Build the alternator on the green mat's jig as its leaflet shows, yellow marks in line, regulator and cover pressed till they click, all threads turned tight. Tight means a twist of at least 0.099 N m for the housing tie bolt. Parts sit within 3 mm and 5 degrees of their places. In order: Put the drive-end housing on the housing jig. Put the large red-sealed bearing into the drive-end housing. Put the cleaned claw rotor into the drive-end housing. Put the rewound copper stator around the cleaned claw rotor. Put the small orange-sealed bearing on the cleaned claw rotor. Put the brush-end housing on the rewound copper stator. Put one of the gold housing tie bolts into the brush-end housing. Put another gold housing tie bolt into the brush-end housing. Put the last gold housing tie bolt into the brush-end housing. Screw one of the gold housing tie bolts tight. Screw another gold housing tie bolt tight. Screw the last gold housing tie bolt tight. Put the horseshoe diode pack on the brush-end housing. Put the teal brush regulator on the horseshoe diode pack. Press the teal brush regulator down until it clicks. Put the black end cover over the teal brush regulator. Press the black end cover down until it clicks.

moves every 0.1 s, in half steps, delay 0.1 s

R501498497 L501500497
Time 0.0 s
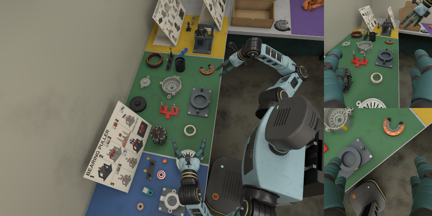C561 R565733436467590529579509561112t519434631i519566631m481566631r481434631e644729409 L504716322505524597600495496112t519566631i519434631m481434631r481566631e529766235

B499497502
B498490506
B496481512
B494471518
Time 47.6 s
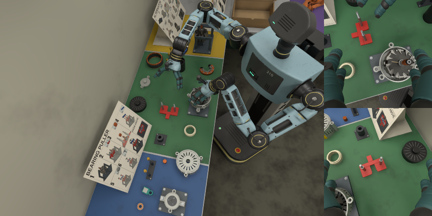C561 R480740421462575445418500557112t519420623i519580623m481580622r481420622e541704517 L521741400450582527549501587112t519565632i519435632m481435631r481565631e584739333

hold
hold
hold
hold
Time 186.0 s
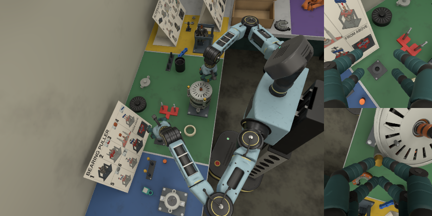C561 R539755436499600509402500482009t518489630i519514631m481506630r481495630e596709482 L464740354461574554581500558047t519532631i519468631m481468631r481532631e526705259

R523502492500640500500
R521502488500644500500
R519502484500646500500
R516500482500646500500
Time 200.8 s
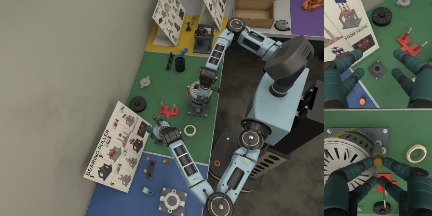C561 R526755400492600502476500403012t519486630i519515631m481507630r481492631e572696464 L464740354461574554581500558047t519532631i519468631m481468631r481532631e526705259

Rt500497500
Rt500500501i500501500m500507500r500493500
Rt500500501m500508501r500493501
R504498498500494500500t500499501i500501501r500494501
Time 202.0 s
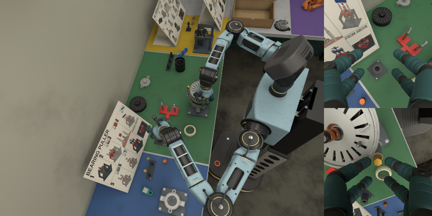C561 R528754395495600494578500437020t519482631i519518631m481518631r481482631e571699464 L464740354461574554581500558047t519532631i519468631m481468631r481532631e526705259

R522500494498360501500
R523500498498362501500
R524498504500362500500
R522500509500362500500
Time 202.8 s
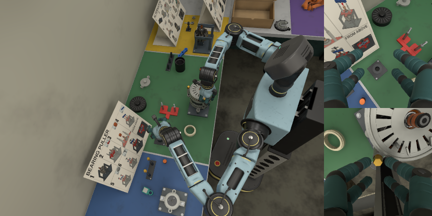C561 R535754397507600495554500584020t519482631i519518631m481518631r481482631e571703464 L464740354461574554581500558047t519532631i519468631m481468631r481532631e526705259

R506502522500360500500
R501502522500362500500t500505500i500496500m500496500r500505500e500494500
R499502521500362500500m500495500e500494500
R495502518500366500500t500505500i500496500r500505500
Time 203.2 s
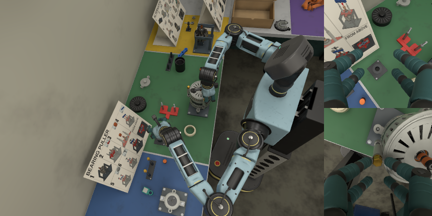C561 R535754400508600502474500597016t519484631i519517631m481517631r481484631e571704464 L464740354461574554581500558047t519532631i519468631m481468631r481532631e526705259

R495502513500402500500t500500499i500496500m500495500r500505500
Rt500499500i500495500m500495500r500505500
Ri500501500m500495500r500505500
Rm500495500r500505500
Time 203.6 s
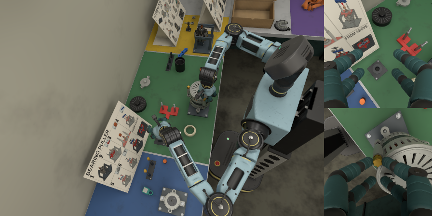C561 R534755402506600506429501570012t519485631i519513631m481511631r481490631e571703464 L464740354461574554581500558047t519532631i519468631m481468631r481532631e526705259

Ri500502500m500495500r500505500
Rm500495500r500504500
R504500500500502500500t500506498i500492498m500493497r500507497
R504500500500508500500t500513495i500483493m500484491r500516491
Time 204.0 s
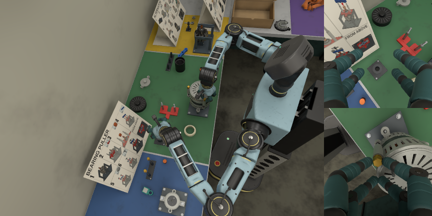C561 R534755402506600506429500570013t519484631i519514631m481507632r481493632e571703464 L464740354461574554581500558047t519532631i519468631m481468631r481532631e526705259

R506500495500542500500t500517492i500476488m500477486r500523485
R510500489500584500500t500515493m500479487r500522486
R510498484500618500500m500479487
R508498481500632500500i500477488
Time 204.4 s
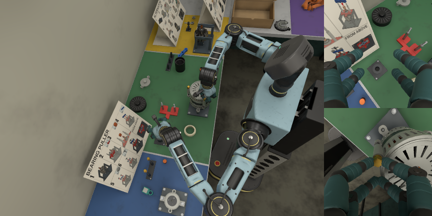C561 R535755401508600504453500588008t519488630i519512630m481505630r481495630e571703464 L464740354461574554581500558047t519532631i519468631m481468631r481532631e526705259

R504498480500638500500
R500498480500640500500
R496498482500640500500
R492498484501640502500
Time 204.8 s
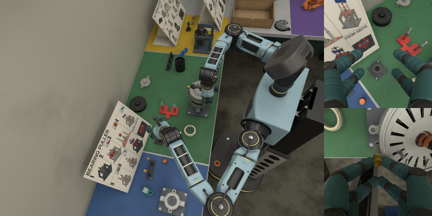C561 R535755397509600497533500594008t519488630i519512630m481505630r481495630e571704464 L464740354461574554581500558047t519532631i519468631m481468631r481532631e526705259

R489498485501638502500
R486498489500638500500
R483498492498640501500
R481498498498640501500
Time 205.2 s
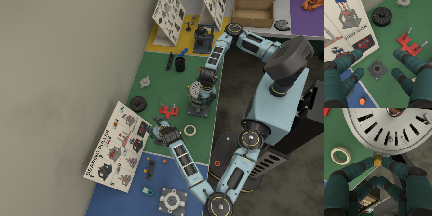C561 R533755395504600492592500539008t519488630i519512630m481505630r481495630e571703464 L464740354461574554581500558047t519532631i519468631m481468631r481532631e526705259

R481498502501640502500e504480503
R483498506500638500500
R485498510500638500500
R486498513500640500500
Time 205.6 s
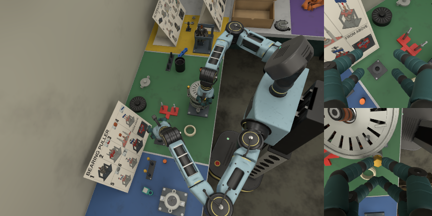C561 R529755395496600492590500457008t519488630i519512630m481505630r481495630e571700464 L464740354461574554581500558047t519532631i519468631m481468631r481532631e526705259

R489498519500640500500
R492498519500640500500
R497498521500638500500
R501498522501634502500t500511495i500481491m500483490r500518490
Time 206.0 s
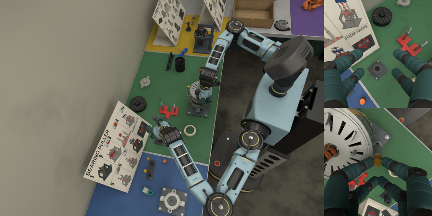C561 R527755398492600497528500404008t519488630i519512630m481505630r481495630e572698464 L464740354461574554581500558047t519532631i519468631m481468631r481532631e526705259

R503496516501596502500t500504499i500492497m500493497r500507497
R504496509500552500500t500499500i500501500m500501500r500499500
Rt500497500i500503500m500503500r500497500
Rt500495500i500504500m500504500r500495500
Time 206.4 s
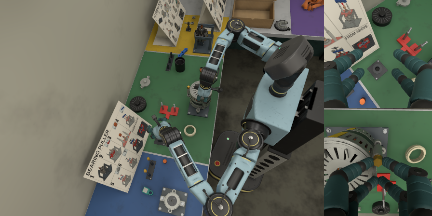C561 R527755400491600502476500403011t519486631i519514631m481507631r481493631e572697464 L464740354461574554581500558047t519532631i519468631m481468631r481532631e526705259

R503498501t500493500i500506500m500510500r500489500
Rt500497500
Ri500501500m500507500
Rm500504500r500496500
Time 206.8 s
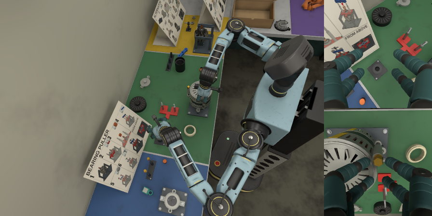C561 R527755400492600502476500403023t519481630i519519631m481516631r481484631e572697464 L464740354461574554581500558047t519532631i519468631m481468631r481532631e526705259

R503498496500480500500t500501501i500499500
R502496490500436500500
R504496485500394500500
R507496481500370500500
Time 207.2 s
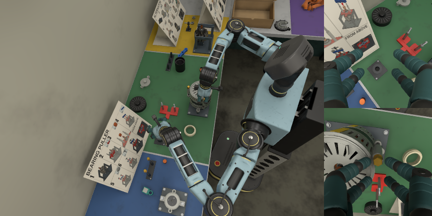C561 R527754399492600500497500400021t519482631i519519631m481518631r481481631e572697464 L464740354461574554581500558047t519532631i519468631m481468631r481532631e526705259

R509498482500364500500
R512498483500362500500
R516500486500362500500
R521500488498360501500
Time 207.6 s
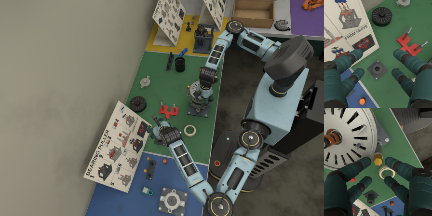C561 R528754396494600494571500429020t519482631i519519631m481519631r481481631e571699464 L464740354461574554581500558047t519532631i519468631m481468631r481532631e526705259

R523500493498360501500
R523500498499360503500
R523500502500362500500
R522498505500362500500
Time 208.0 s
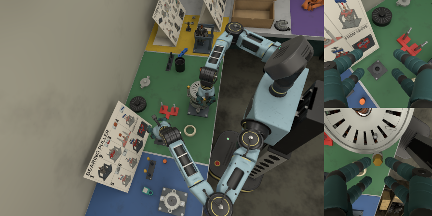C561 R531754394500600491600500506020t519482631i519519631m481519631r481481631e571702464 L464740354461574554581500558047t519532631i519468631m481468631r481532631e526705259

R520498510500360500500e500500500
R519500513500360500500
R517500516500360500500
R511498519500362500500
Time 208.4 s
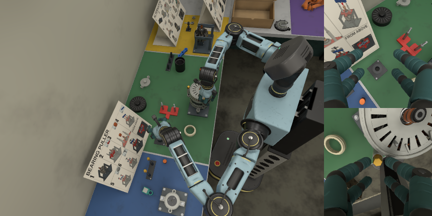C561 R535754396507600495563500578020t519482631i519519631m481519631r481481631e571702464 L464740354461574554581500558047t519532631i519468631m481468631r481532631e526705259

R508500521500362500500
R503502521500362500500
R500502520500360500500t500506500i500495500m500495500r500505500
R496502520500360500500
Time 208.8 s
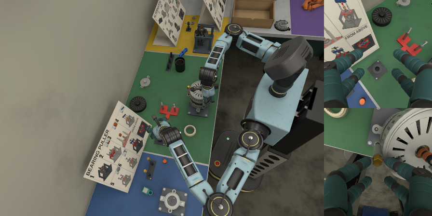C561 R535754400509600501485500599020t519482631i519518631m481518631r481481631e571703464 L464740354461574554581500558047t519532631i519468631m481468631r481532631e526705259

R496502515500382500500t500506500r500505500
R498502510500426500500t500500499i500495500m500495500r500505500
R501502506t500500499i500499500r500505500
Ri500501500m500495500r500505500
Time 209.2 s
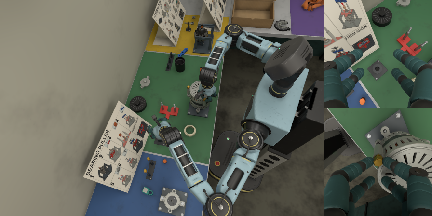C561 R534755402506600506430500571012t519486631i519514631m481513631r481488631e571704464 L464740354461574554581500558047t519532631i519468631m481468631r481532631e526705259

Ri500501500m500495500r500505500
Rm500495500r500505500
R503500501500502500500m500495500r500505500
Rt500503499i500496499m500497498r500504498
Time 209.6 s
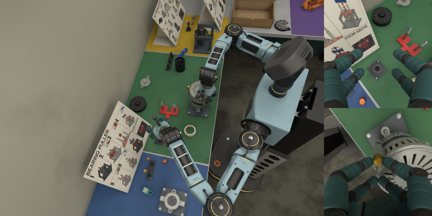C561 R534755402506600506428500570012t519485631i519514631m481507631r481493631e571704464 L464740354461574554581500558047t519532631i519468631m481468631r481532631e526705259

R504500498500522500500t500509497i500487495m500488494r500512494
R508500494500564500500t500514494i500479490m500480488r500520488
R511500486500604500500t500515493i500477488m500479487r500521487
R509498482500628500500t500515493m500479488r500521487
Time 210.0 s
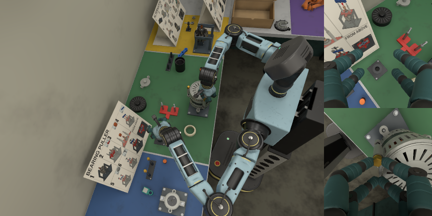C561 R535755401508600504445500584008t519487630i519512630m481506630r481495630e571704464 L464740354461574554581500558047t519532631i519468631m481468631r481532631e526705259

R507498481500636500500i500478489m500479488
R502498481500638500500e500494500
R498498481500638500500e500492500
R494498483500640500500e500492500
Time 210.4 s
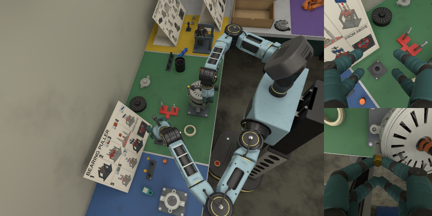C561 R535755398509600498523500597008t519488630i519512630m481505630r481495630e571704464 L464740354461574554581500558047t519532631i519468631m481468631r481532631e526705259

R490498485501640502500e501492502 Le498504501
R488498488501640502500e504490503
R485498492501638502500 Le498508501
R484498494498640501500
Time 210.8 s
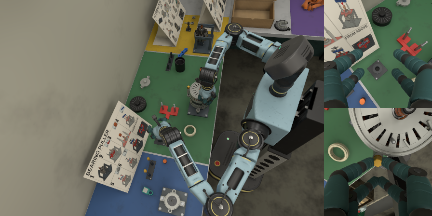C561 R533755395504600493588500548008t518488630i519512630m481505630r481495630e571703464 L464740354461574554581500558047t519532631i519468631m481468631r481532631e526705259

R482498500498640501500
R482498504498640501500
R484498508500638500500
R485498511500638500500
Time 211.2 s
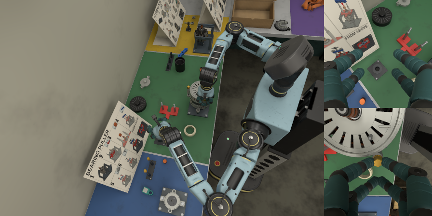C561 R530755395497600492594500467008t518488630i519512630m481505630r481495630e571700464 L464740354461574554581500558047t519532631i519468631m481468631r481532631e526705259

R487498515500640500500
R491498518500640500500
R494498520500640500500
R500498522500638500500
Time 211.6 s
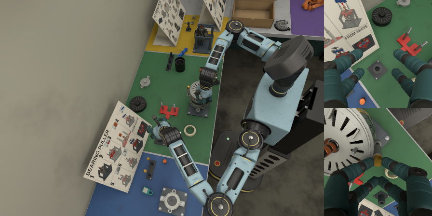C561 R527755397492600496538500408008t519488630i519512630m481505630r481495630e571698464 L464740354461574554581500558047t519532631i519468631m481468631r481532631e526705259

R502498519501618502500t500508497i500487494m500488494r500512494
R503496512500574500500t500501500i500499500m500499500r500501500
R503496507500534500500t500498500i500502500m500502500r500498500
R504496503t500496500i500504500m500504500r500496500
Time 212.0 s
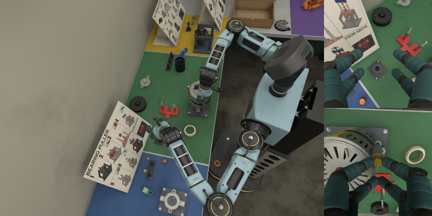C561 R527755400492600502478500403010t519487631i519514631m481507631r481494631e572697464 L464740354461574554581500558047t519532631i519468631m481468631r481532631e526705259

Rt500494500i500505500m500509500r500490500
Ri500505500m500509500r500490500
Rt500498500i500502500m500508500r500492500
hold
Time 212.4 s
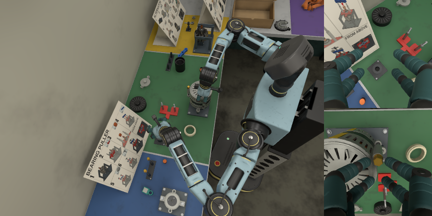C561 R527755400492600502475500403022t519481631i519519631m481515631r481485631e572697464 L464740354461574554581500558047t519532631i519468631m481468631r481532631e526705259

R503498501500494500500r500498500
R502498495500458500500
R503496488500414500500r500499500
R505496482500380500500
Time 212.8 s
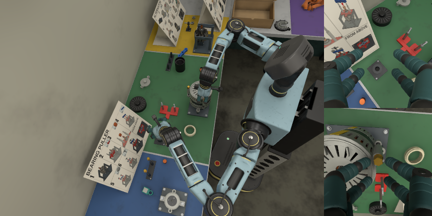C561 R527754400492600501489500401022t519481631i519519631m481518630r481482631e572697464 L464740354461574554581500558047t519532631i519468631m481468631r481532631e526705259

R508498481500366500500
R511498481500362500500
R515500484500360500500
R519500489500360500500
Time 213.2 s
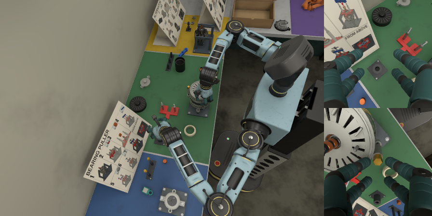C561 R528754396494600495563500422021t519481631i519519631m481518630r481482631e571699464 L464740354461574554581500558047t519532631i519468631m481468631r481532631e526705259

R523500492498360501500
R522498496498362501500
R524500500500362500500
R521500503500360500500
